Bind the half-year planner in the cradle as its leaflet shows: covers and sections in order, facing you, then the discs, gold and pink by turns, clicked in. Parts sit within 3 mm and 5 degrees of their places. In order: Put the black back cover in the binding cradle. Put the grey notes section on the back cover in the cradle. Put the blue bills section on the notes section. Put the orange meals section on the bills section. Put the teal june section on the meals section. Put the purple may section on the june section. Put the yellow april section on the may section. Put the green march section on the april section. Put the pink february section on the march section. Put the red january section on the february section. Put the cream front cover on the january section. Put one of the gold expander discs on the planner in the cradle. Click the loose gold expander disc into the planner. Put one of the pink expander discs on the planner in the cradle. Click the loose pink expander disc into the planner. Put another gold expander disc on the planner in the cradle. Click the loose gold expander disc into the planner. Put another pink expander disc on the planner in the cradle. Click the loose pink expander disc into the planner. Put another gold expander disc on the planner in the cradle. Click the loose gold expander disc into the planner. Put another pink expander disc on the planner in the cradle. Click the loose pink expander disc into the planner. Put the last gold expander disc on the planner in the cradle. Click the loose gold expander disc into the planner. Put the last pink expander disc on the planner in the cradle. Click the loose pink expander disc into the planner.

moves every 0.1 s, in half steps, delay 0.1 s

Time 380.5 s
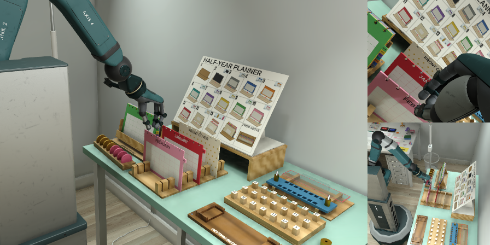C520 R478603518505600504578493562008t515535624i521558626m504558626e408487460

hold
hold
hold
hold
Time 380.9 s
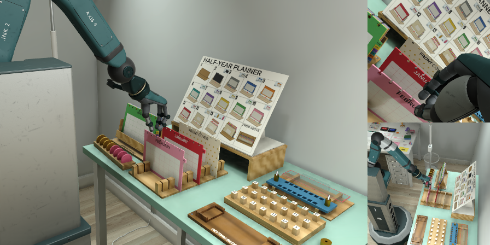C520 R480603516506600504578493563008t515535624i521558626m504558626e411487456

hold
hold
R515514510
R531530516500502500500
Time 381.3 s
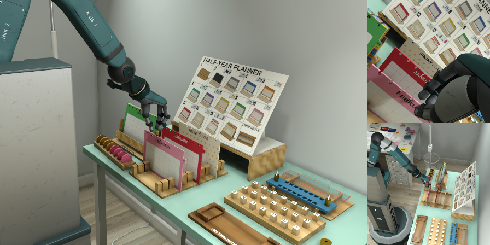C520 R480603516506600504578493562008t515535624i521558626m504558626e411487456

R532542518
R522544514
R510538506
R503530503
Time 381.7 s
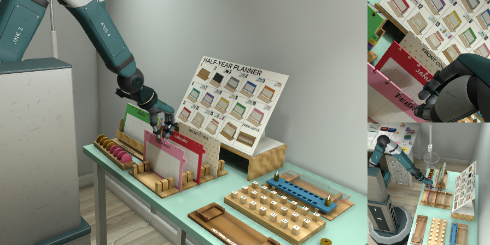C520 R486612519505600504578493562008t515535624i521559626m504558626e420491462

R500520500
R498514499
R498510499
hold
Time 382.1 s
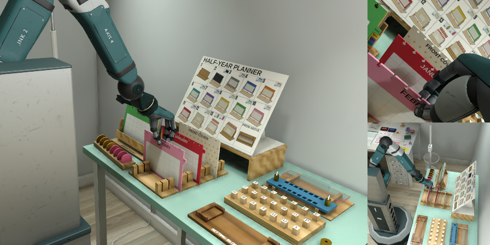C520 R486616519505600504578493562008t515535624i521559626m504558626e423493465

hold
R500500500t500506500i500494500m500495500
hold
Ri500493500m500494500
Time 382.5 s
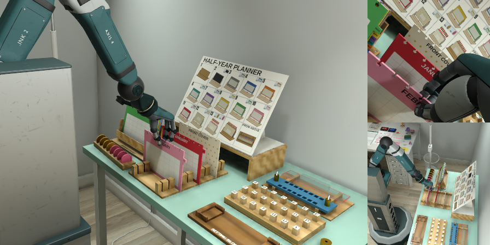C520 R486617519506600504578493562004t515537625i521556626m504556626e424494465

Rt500501499i500498499m500499499
Rt502515494i499490495m500496497
Rt504529486i498481490m500491494
R500498500t506537480i498476486m500488494
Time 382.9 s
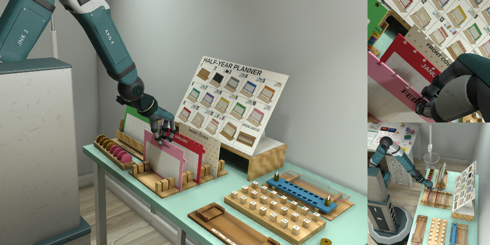C520 R486617519506600504578493562000t515540624i521552626m504553625e424494465

R500486500t505535480i498477487
R500472500
R500448500m503489494
R498426499t506534481i498476487m503488493
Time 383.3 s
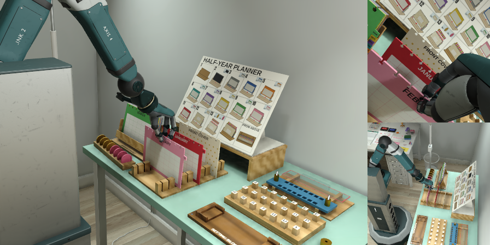C520 R486613519506600504578493562000t514541623i520552625m502553625e422493464

R498406499
R500394500
R502392501
R503398503
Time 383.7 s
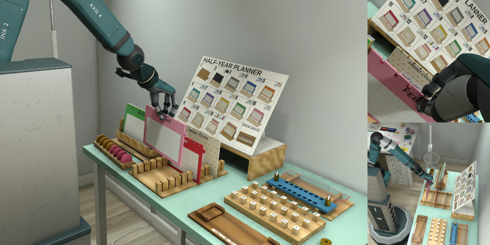C520 R486595519506600504578493562000t514541623i521552625m501553625e411487455

R515408513
R530424526
R541458536
R543486535
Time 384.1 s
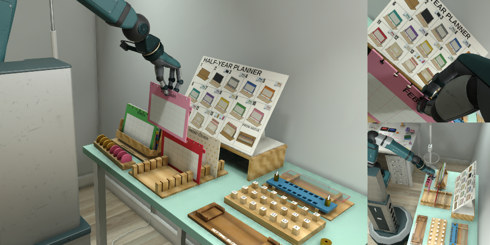C520 R491574523506600504578493562000t514541623i521552625m501552624e405485450

R527500524
R509500508
hold
hold
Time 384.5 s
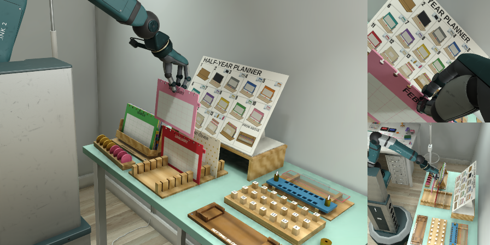C520 R495573527505600504578493562000t514541623i521552625m501552624e409486454

Rt504534481m504488493
B507500500
R500500500 B520500500
Ri497476486m498489494 B534500500
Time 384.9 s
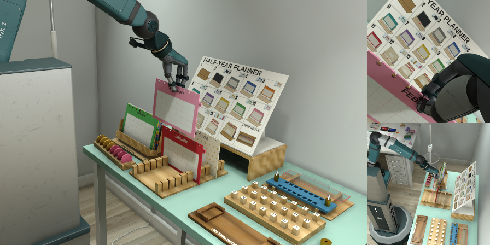C520 R495573528505600505578493562000t515542623i521552625m508553625e409486455

B545500500
B554500499
B560500499
Rt506533482i497477487m499487493 B562500499
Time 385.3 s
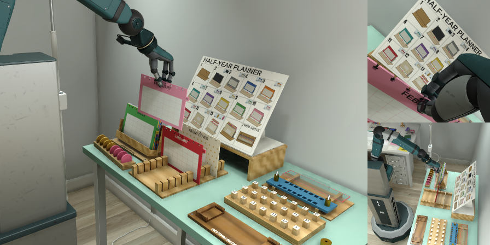C520 R481574544505600504578493562000t513542623i522551625m506554625e397486469

B560500499
B555500499
B547500500
B537500500
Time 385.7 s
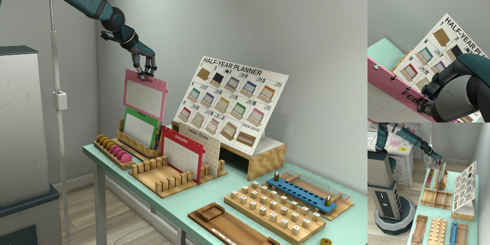C520 R465574563506600504578493562000t514542623i521551625m506554625e381486488

B524500500
B510500500
hold
Rt507533481m499486492
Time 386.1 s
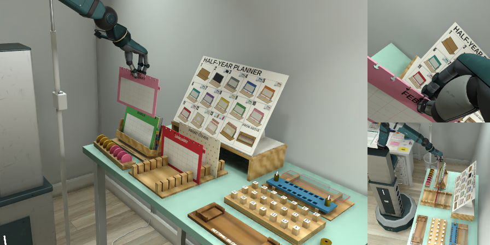C520 R460574569506600504578493562000t514542623i521551625m506554625e374486497

hold
hold
B504500500
B517500500
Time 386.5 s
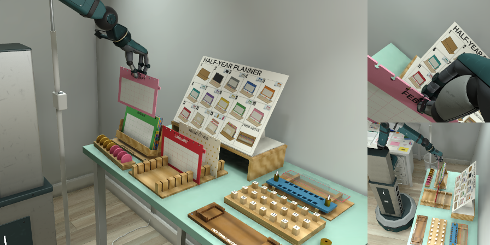C520 R460574569505600504578493562000t514542623i521551625m505554625e374486497

B533500500
R495500506 B545500500
B549500500
Rt508533482 B545500500
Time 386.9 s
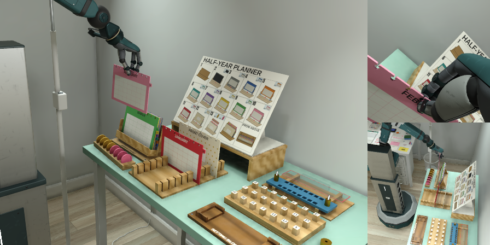C520 R452574579505600504578493562000t514542623i521551625m505554625e366486506

B535500500
B518500500
hold
hold
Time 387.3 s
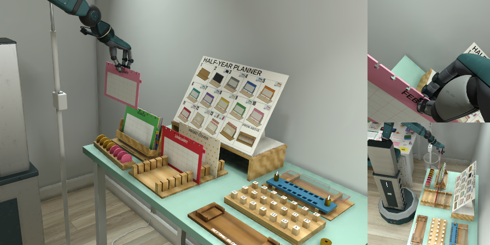C520 R442574590506600504578493562000t514541623i521551625m505554625e356486517

hold
hold
hold
hold
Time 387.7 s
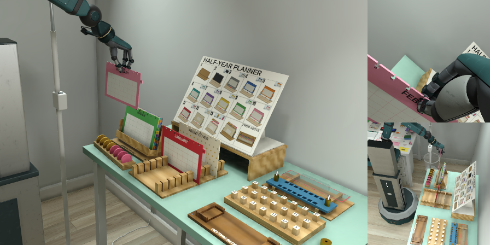C520 R443574590506600504578493562000t514541623i521551625m505554625e357486517

R516500485503504497500
R535500469504508493500
R554500454504512490500
R562506445505512488500
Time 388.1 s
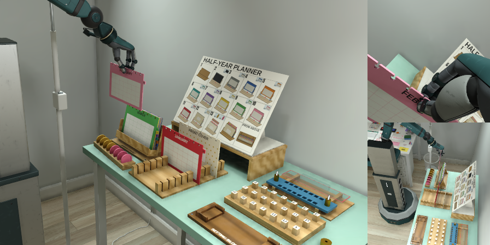C520 R448574586509599506580489558000t514541623i521551625m505554625e357486517

R551530454504510490500
R533558465501508493500
R516578479501504496500
R502588489
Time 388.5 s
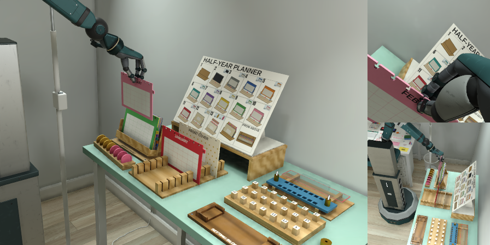C520 R457582577515599507584483552000t514541623i521551625m505554625e362487517

R492592493
R491586495t509534481
R493566496
R494544498
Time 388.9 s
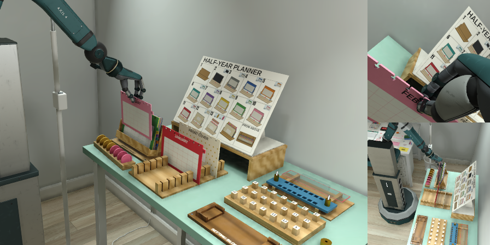C520 R456601576516598507584483552000t514541623i521551625m505554625e370492522

R496522499
hold
hold
hold
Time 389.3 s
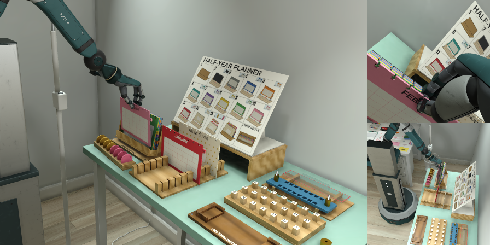C520 R455605576516598507584482552000t515541623i521551625m505554625e373493523

R496510505498498499500
R493522508497496500500
R492526506497496500500
R495520503
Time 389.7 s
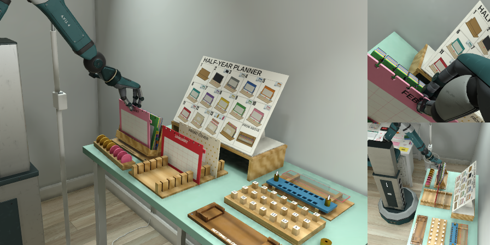C520 R455608577516599506582483554000t515541623i521551625m505554625e375494525

R500518503
R506516505
R511512509
R508508509
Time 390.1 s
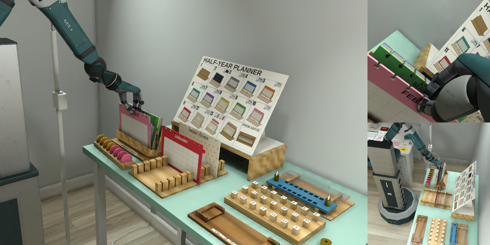C520 R455612578516599506582483555000t515541623i521551625m505554625e377496526

R505504507
hold
R499502502500500500500
hold
Rt507526488i498482491m500489494
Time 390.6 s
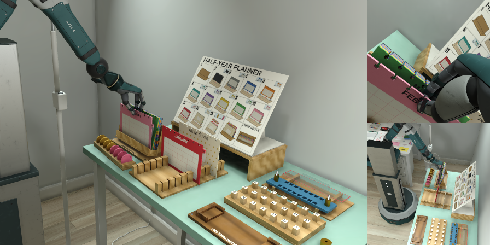C520 R456612579516598506582483555000t514542623i521551625m505554625e378497527

Rt503509497i499494497m500496498
R500500500t500499500i500501500m500501500
Rt500497500i500503500m501503500
R498500499t500495500i500504500m500505500
R498498499t501494500i500507500m500506500
R500494500m499504500
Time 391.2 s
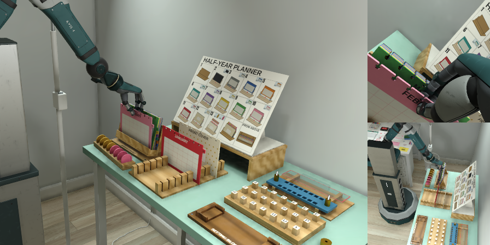C520 R456612579516599506582483555003t513538624i521555625m505557625e378497527

R503488503t501497501m500501500
R505478504
R505468504
R503462505t501501500
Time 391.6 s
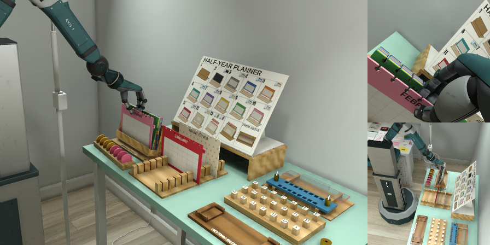C520 R456610579516599506582483555013t514533624i521561625m505561625e377496527

R487464515499496504500t501506498i500497499m499499499
R466468526496494507500t500502500i500498500m499498500
R451484537496492510500t501506498i500497499
R445500545498490511500t501511497i499494498m500497499
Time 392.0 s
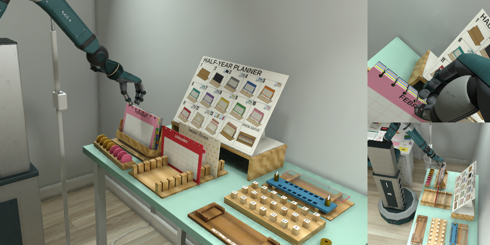C520 R454602582513599506581486557008t515537624i521559625m504560625e372493525

R452506543496490510500t502517494i499490496m501495498
R462506534498492509500t500498501i500501501m501500500
R477504520t499491503i501504502m500502501
hold
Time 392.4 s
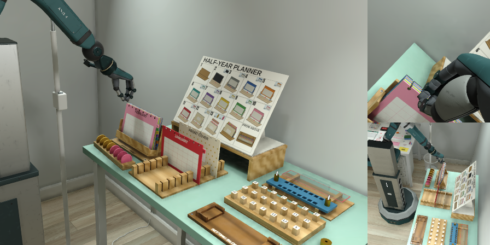C520 R444603590506600504578493562000t516545621i521555624m505556624e369493527

R497500503
hold
hold
B494500500
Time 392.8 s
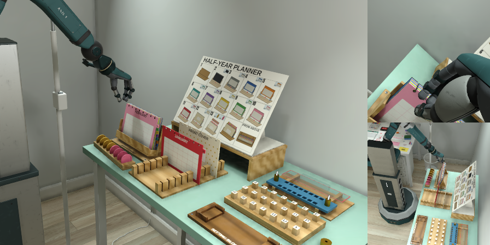C520 R442603591505600504578493562008t515536624i521559625m504559625e369493527

B485500500
B473500500
B463500500
B453500500
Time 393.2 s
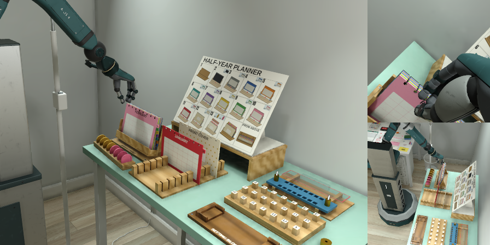C520 R447603585505600504578493562008t515536624i521559625m504559625e373493523

B446500500
B440500501
B435500501
B432500500
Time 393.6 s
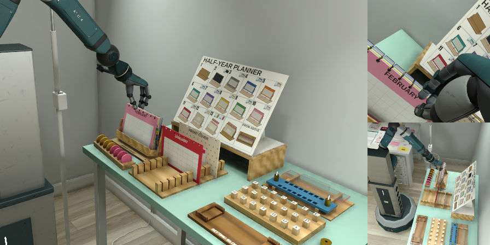C520 R463603567505600504578493563008t515536624i521559625m504559625e387493506

B433500500
B434500500
B438500500
B443500500
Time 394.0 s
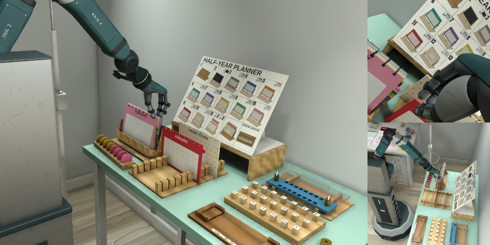C520 R481603545505600504578493563008t515536624i521559625m504559625e406493484

B450500501
B459500501
B470500500
B480500500
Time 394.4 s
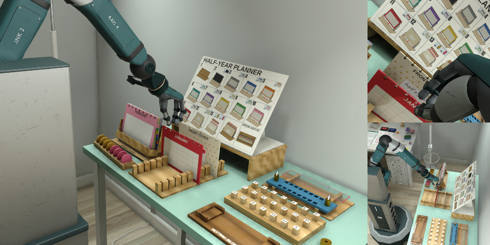C520 R494603529505600504578493563008t515536624i521559625m504559625e420493467

hold
hold
hold
hold
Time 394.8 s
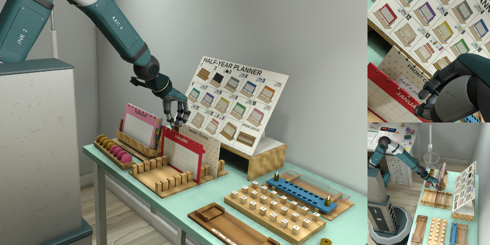C520 R496603527505600504578493563008t515536624i521559625m504559625e423493463

hold
hold
hold
R514516512
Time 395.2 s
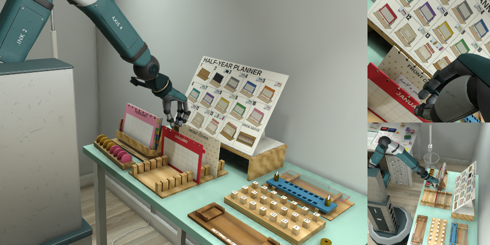C520 R496603527505600504578493563008t515536624i521559625m504559625e423493463

R527532521
R527542524
R520544517
R509538508
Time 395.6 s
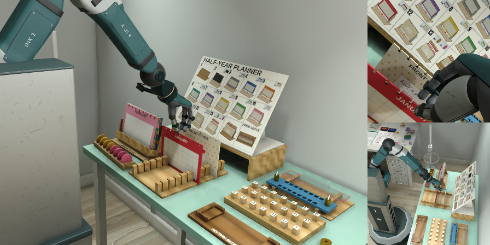C520 R501610531505600504578494563008t515536624i521559625m504559625e428497467

R503530503
R500520500
R500514500
R500508500
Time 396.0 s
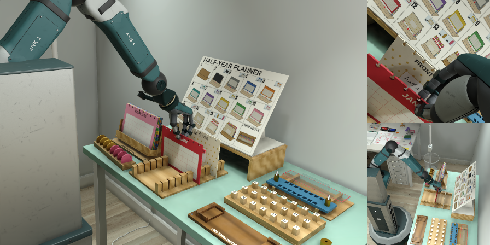C520 R501616532505600504578493563008t515536624i521559625m504559625e432500471

R500506500
hold
hold
Rt500506500i500495500m500496500
hold
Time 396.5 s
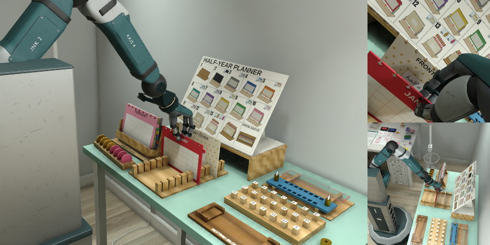C520 R501617532505600504578493563008t515536624i521559625m504559625e433501471

Ri500495500m500496500
Rt501500500i500495500m500496501
Ri500499499m500496500
Rt501510497i499495498m500498499
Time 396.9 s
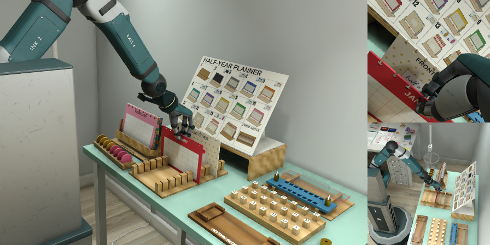C520 R501617532505600504578493563000t515539625i522554626m504555625e433501471

R500500500t502526489i498487493m500495496
Rt505538481i498479489m501491494
R500496500t505538479i498476487m501489493
R502486501
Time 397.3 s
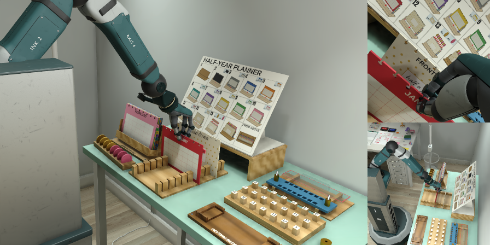C520 R501617532505600504578493563000t515541624i520553625m504553625e433501471

R502470501
R500446500
R498426499
R498406499
